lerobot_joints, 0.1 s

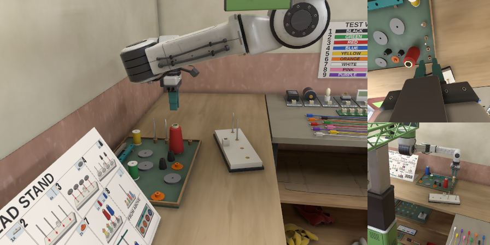R joints -1 75 89 85 -75 -90 -85, 697 -359 169, -1 0 -100, 3 -100 0, 20. Torso joints 559. Base. Camera 426 712 548, 20 -90 -38, -98 -20 -4
{"j1.pos": -1.4, "j2.pos": 74.8, "j3.pos": 88.8, "j4.pos": 85.0, "j5.pos": -75.2, "j6.pos": -89.9, "j7.pos": -85.0, "grip.pos": 21, "t1.pos": 559.4, "forward.pos": 0.0, "left.pos": 0.0, "turn_left.pos": 0.0}

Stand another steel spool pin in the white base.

{"j1.pos": -1.3, "j2.pos": 74.3, "j3.pos": 88.5, "j4.pos": 79.8, "j5.pos": -74.3, "j6.pos": -88.7, "j7.pos": -80.0, "grip.pos": 21, "t1.pos": 559.4, "forward.pos": 0.0, "left.pos": 0.0, "turn_left.pos": 0.0}
